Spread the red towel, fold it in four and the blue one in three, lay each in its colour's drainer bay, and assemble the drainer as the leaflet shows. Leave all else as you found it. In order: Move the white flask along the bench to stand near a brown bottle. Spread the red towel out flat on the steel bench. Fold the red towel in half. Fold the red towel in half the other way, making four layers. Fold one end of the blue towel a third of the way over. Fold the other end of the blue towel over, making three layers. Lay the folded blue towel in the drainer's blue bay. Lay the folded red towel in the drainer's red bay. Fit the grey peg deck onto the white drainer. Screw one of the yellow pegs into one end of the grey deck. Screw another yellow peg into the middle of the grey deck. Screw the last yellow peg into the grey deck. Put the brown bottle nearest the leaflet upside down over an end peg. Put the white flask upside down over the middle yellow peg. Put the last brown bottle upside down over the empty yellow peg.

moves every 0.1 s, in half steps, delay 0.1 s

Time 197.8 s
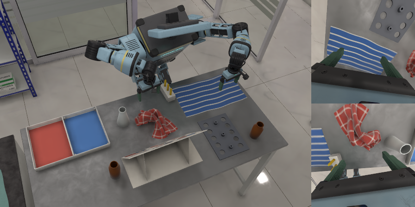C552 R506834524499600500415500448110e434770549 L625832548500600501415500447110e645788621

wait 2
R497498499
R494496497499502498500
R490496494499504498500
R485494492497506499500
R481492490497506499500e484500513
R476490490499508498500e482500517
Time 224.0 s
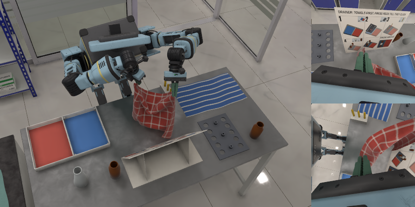C552 R492803521521596519578496437003e412783500 L540802500502578437400496491003e570783599

L498500501 B488464528
B488463529
B489462529
B489462529
B489463529
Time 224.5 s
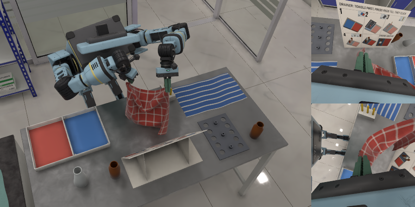C552 R481802523519596522584496446003e405783493 L531802507509578438402496481003e552783609

B489465527
B489467525
B490470523
B492473521
B493477518
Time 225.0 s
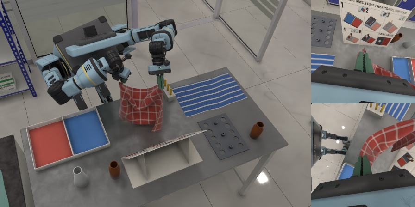C552 R471802523516596523589496455003e398783485 L522802512515578439404496471003e530783617

B494481515
B495486511
B497491507
B498495504
hold
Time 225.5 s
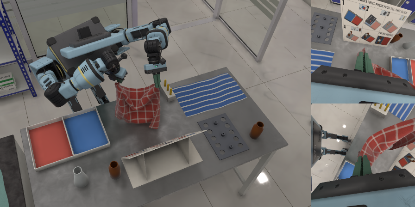C552 R468802523516596524591496458003e396783482 L519802514517578440406496467003e524783618

hold
hold
hold
hold
hold
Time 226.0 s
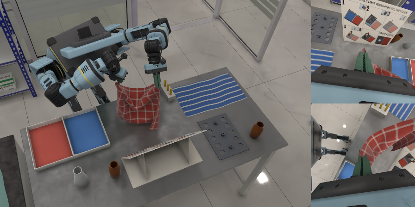C552 R468802523515596524591496458003e396783482 L520802514517578440406496467003e523783619

R503496471492498498500 L519496485492490502500
R507494440482498496500 L540492470484480504500
R507494424479498495500 L550492462480474504500
R508494426479498495500 L548492463477474503500
R508492426478498493500 L547490464477476503500
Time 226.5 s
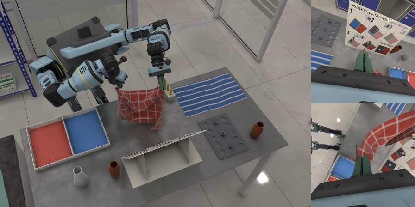C552 R469801511518598513591489460003e394783481 L528800508525571434412489454003e523784617

R508490426478496493500e486490499 L546490467479476502500e497500486
R507492424478496493500e483490498 L543490466479474502500e494496485
R508492421480498492500e485492497 L543488466479474502500
R508492421480498492500 L542490469479476502500
R507490419479498491500 L540490470478476501500
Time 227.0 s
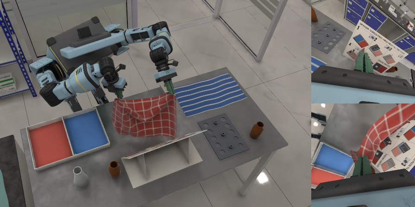C552 R471799490523597495591476466003e391781481 L540798498539558429425476439003e523785612

R509490418479498491500 L540490470477474499500
R509490418481498490500 L539490470478474498500
R511492417481498490500 L538490473478474498500
R510490416480498488500 L536490474478476498500
R511490415482498487500e487502493 L535490477478476498500e489502470
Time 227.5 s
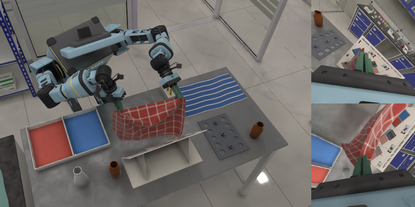C552 R473796466533592477589462475003e387782478 L551795490558542430441462429003e521787603

R511490415482498487500 L535490477478474498500e486502465
R511488415482498487500 L535488477478474496500e485506463
R512490421483498489500 L532492479480476497500
R508494451489500492500 L521496489487486498500
R502496483
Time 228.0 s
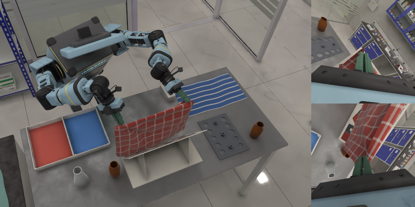C552 R476794446542584466585451483004e386783477 L558793484571530437455450426003e517788596

hold
hold
L503500501
hold
hold
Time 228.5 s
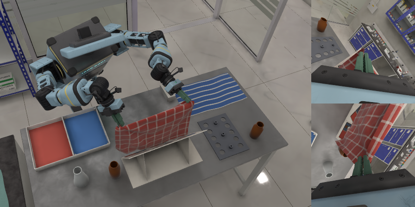C552 R476794446543583465585450483004e386784477 L559793484572529437455449426003e517789595

hold
hold
hold
hold
R498500501
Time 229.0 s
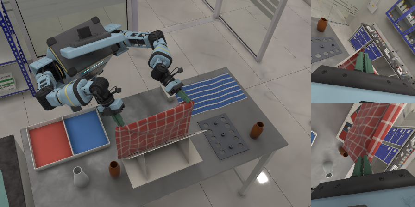C552 R476794446543583465585450483004e386784477 L559793484572529436455449426003e517789595

hold
hold
hold
hold
hold
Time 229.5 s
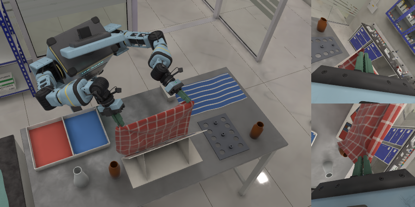C552 R476794446543583465585450483004e386784477 L559793484572529437455449426003e517789595

hold
hold
hold
hold
hold
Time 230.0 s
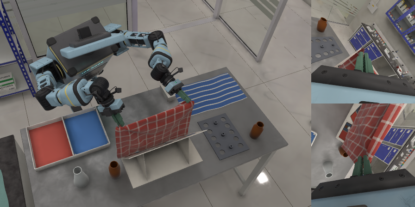C552 R476794446543583465585450483004e386784477 L559793484572529437455449426003e517789595

hold
hold
hold
hold
hold
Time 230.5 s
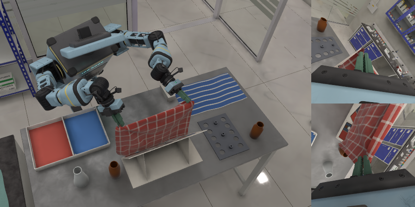C552 R476794446543583465585450483004e386784477 L559793484572529437455449426003e517789595

hold
hold
hold
hold
hold
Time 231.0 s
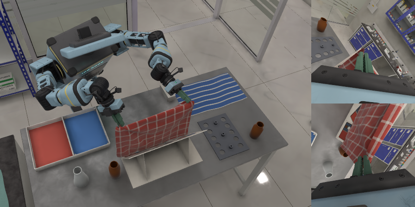C552 R476794446543583465585450483004e386784477 L559793484572529437455449426003e517789595

R507514512501502502500 L515514515503498501500
R511530526504502503500 L523530531505498502500
R501548540509500504500 L513550545508498502500
R482558552512500505500 L492560557511500503500e528508553
R468556563513502507500 L476556565512500505500e526502561
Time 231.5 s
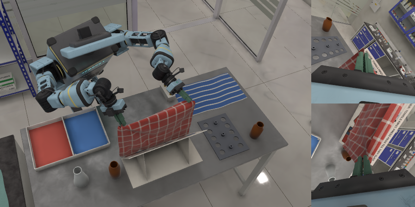C552 R477801452541586468586452482004e385786476 L561800490572532438456452424003e520791599

R463548572513502507500 L470548572512498505500e522500563
R464548578515500508500 L471550577514498504500e521504561
R465554575515500508500 L471554574514498501500e517506554
R466564572515502508500 L473564569516496501500e514508547
R467570570514502509500 L471572565518496500500e511510537
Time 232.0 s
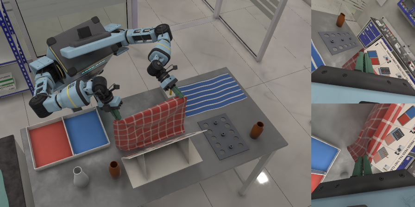C552 R469815470537591479588459476004e378791471 L552814509571540442458459419003e526792615

R469572569514502509500 L471574565519496497500
R469572569515500508500e485522490 L471574565519496497500
R467572570515500508500 L471576565519496497500
R467572570515500508500 L471574565519496497500
R469574569515502508500 L471574565520496496500e506516515
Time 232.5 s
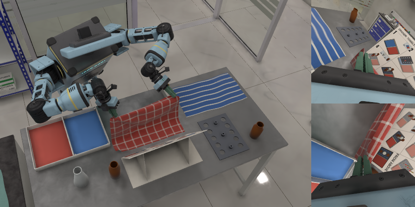C552 R461834489532594490590467472004e373798468 L544833525574546451459472413003e529796623

R469572569514502509500 L471574565519496497500e504514512
R467572570514500509500 L470574563519496497500e505516509
R468572571515500508500 L471574565520496499500e505522504
R469572569515500508500 L470572563520496499500e504524500
R469572569514500509500 L470572563519496497500e504522498
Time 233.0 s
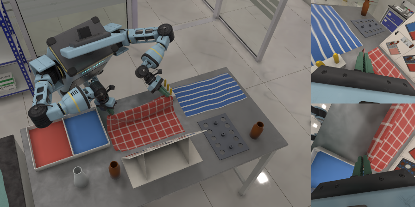C552 R454853507526597502592476468004e373806466 L536852542576552461462489408003e531801627

R469574569514500509500 L470572563519496497500e503526494
R467572570514500506500 L470572563517496498500e505530493
R470566568514502506500 L471568561516496496500e505528488
R470568563513500507500 L471568556516496496500
R480544540507500505500 L483542536511496499500
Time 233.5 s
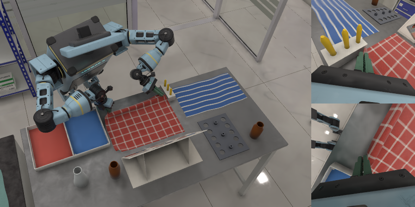C552 R446872525520597514593486465004e376816465 L528871559579554472464504407003e532808626

L496512514
R499500503 L499502503
hold
hold
R499500498500500500511 L502500499500500500512
hold
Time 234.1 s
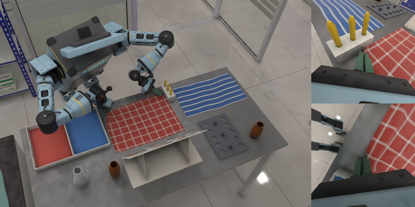C552 R444875528519597516593487465004e378820466 L527874562580555475466507406003e533811624

R498498501 L500498500
L498498501
R496498505501500502500 L496498500
R482506514506500511500
R467510522509500520525 L496498502
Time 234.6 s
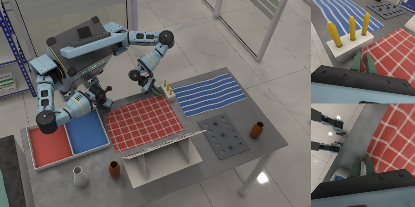C552 R444875529519597517593488465015e378820465 L527874562580555475466507406015e533811624

R459496526507500517500 L490500515
R464472526 L484494525
R477440517e498460501 L484462513e498478505
R496418505501502502500e499446503 L489426492500500500527e493454504
R526424493504512498500 L491412478501498502500e488446495
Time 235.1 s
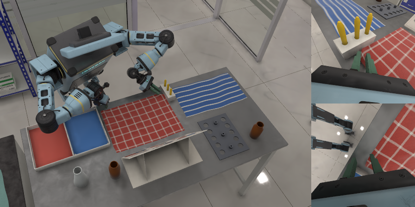C552 R435870534509597521594499465040e378817466 L524871565580555475466507406015e533810626

R552444484506522494500 L495418469500492504500e488450486
R570474479510530493500 L507444449499484512500e487464466
R579496474509534491503 L517472430498476517500
R581506473508534489500 L530488421497472520500
R581506473510534488500 L542492421498472522500
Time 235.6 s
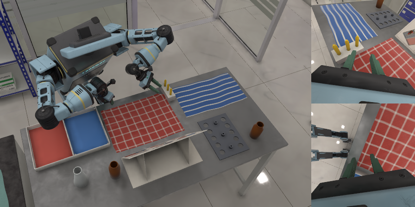C552 R449858530518596523584497446043e381811467 L524854554578561483476504403042e530799619

R581506473510536488500 L558494431497472520500e491502457
R580506471510536488500 L571496437498474517500e492504464
R580506471508534489500 L584498444497478515500e493508470
R581506473508534489500 L589502450497482515500e494514472
R581504473510536488500 L592502456498484513500e492514468
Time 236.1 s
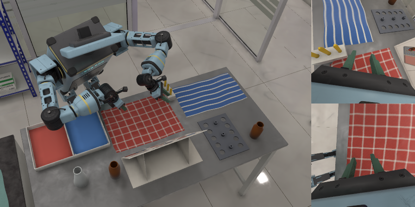C552 R470860522535591522562495422043e387815468 L540852535568574501500501400042e527800607

R578504472510536488500 L591502458498484513500e487512459
R572506473508532489500 L589502462498484510500
R567506473506530490500 L583502465498484508500
R570504474508532489500e533506516 L559502475498490505500
R574504472508534489500e534506518 L528502489
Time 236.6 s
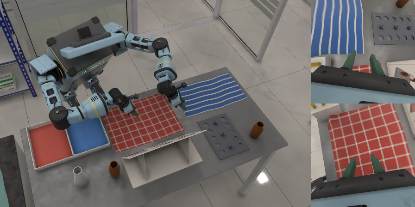C552 R491861515549586516535497406043e395818471 L563853524557581510517500401042e523805595

R557502479506526490500e525506514 L508500498
hold
R505500497 L500500500500500500500
hold
R500500500
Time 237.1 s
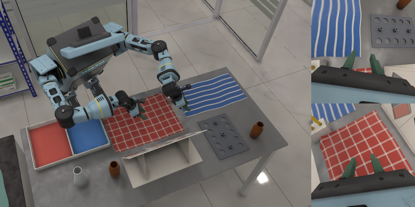C552 R502861511557582510518500402043e400819474 L567853523556582510518500402042e522806593

B500501499
B499503496
B498505492
B498508487
B497511483
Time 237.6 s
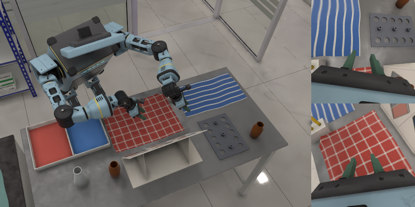C552 R501862510557582509516500401043e399819475 L566853521556582509516500401042e522806592

B496514479
B496516476
B496519472
B495521468
B494524464
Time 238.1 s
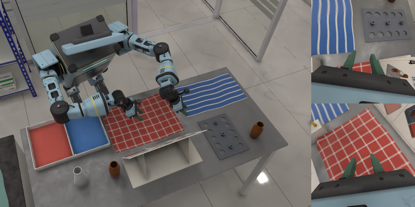C552 R497861508557582504508500400043e393819481 L563853513557582504508500400042e525806588

B493526461
B493528457
B493529454
B492531452
L500500500 B492533450
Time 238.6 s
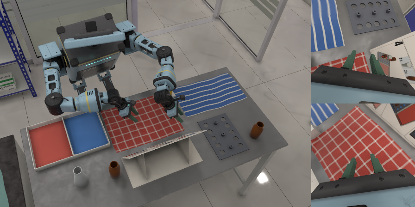C552 R489861505557582495492500400043e383819495 L555853500557582495492500400042e529806580

B492535447
B492537445
B491538443
B491538441
B491539440
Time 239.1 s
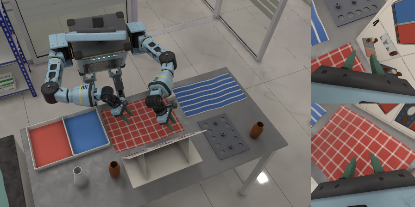C552 R479862504555582484472500404043e373819514 L543853485555582484472500404042e534806569

B491540439
B490541439
B490541438
B491541437
B491541437
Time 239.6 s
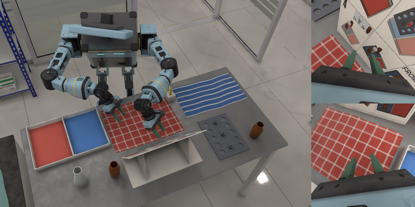C552 R466861505549582470448500414043e365819544 L523853470549582471449500414042e535806553

B491541438
B491540439
B491539440
B491539441
B491538443
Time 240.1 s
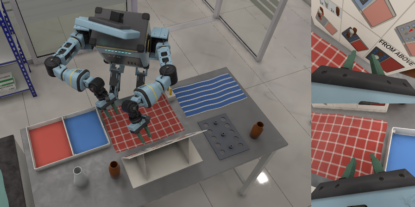C552 R456861507542582461432500427043e365819564 L505853462542582461432500427042e534806542

B491537444
B491535446
B492534448
B492532451
B493530454
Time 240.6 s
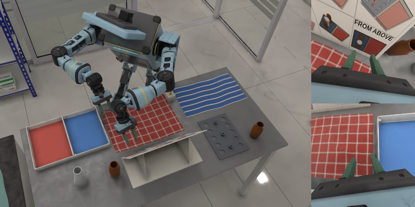C552 R447861512533582453419500442043e370819587 L485853458533582453419500442042e530806530

B493528457
B494527460
B494525463
B494522467
B495519470
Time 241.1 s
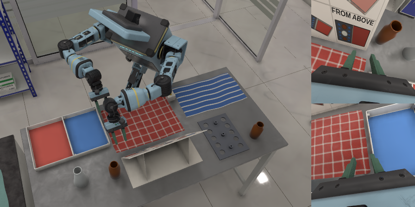C552 R441861517526582449411500455043e376819603 L471853458526582449411500455042e525806521

B496516474
B496514478
B496512482
B497509486
B498506490
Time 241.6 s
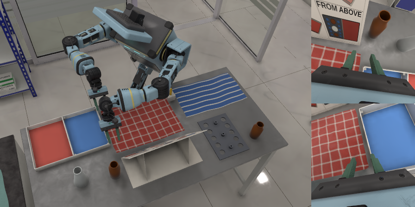C552 R438861520521582447407500463043e381819612 L462853459521582447407500463042e522806517

B499504494
hold
hold
hold
hold
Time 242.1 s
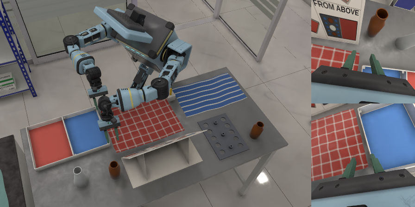C552 R437861521521582446407500464043e382819614 L461853459520582447407500464042e521806516

R510514497 L506524499
R520526496 L512548498
R516522496 L514560497
R506508499 L512554498500498500500
L509534500
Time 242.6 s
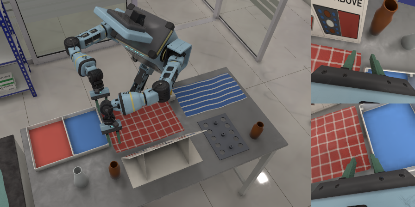C552 R440865520521582446407500464043e384821612 L464864458521582447407500464042e524811514

hold
hold
hold
R497526506500496500488 L504526503500498500497
R495550512500494500500 L507550505500496500497e501520497
R496554509 L506554503500496500500e499520498
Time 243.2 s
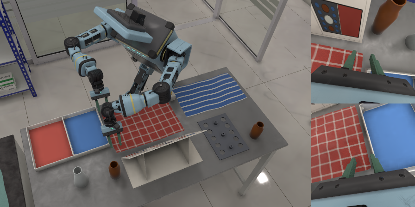C552 R440867521521582446407500463040e383822613 L464867459521582447407500463039e524813514

R498538505500498500500 L503538501
R499532503 L501530502
R499530503 L501530502
R500518500 L500518500
hold
